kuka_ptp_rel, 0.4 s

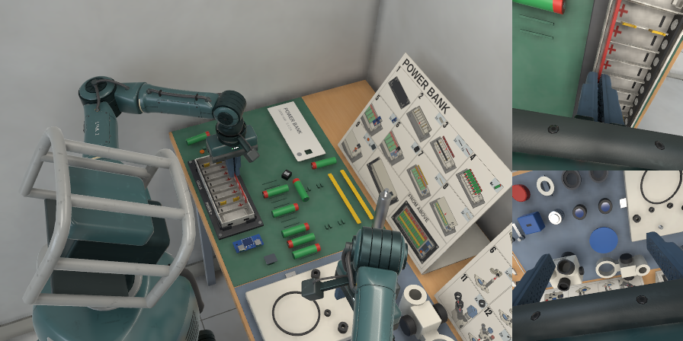R joints 141 42 -109 104 -50 98 -122, 376 -178 270, 0 0 -100, 0 100 0, 110. L joints 79 84 -74 120 91 -95 126, 355 375 53, 0 0 -100, -100 0 0, 3. Torso joints 247. Base. Camera 85 -511 1125, 23 61 -76, 93 -36 -1

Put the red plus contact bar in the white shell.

R: PTP_REL {A1 -0.02, A2 -0.06, A3 0.00, A4 -0.05, A5 0.00, A6 0.00, A7 0.00}
L: PTP_REL {A1 -0.71, A2 0.05, A3 -0.43, A4 -0.53, A5 -0.64, A6 0.95, A7 -0.61}
L: GRIP(0.0)
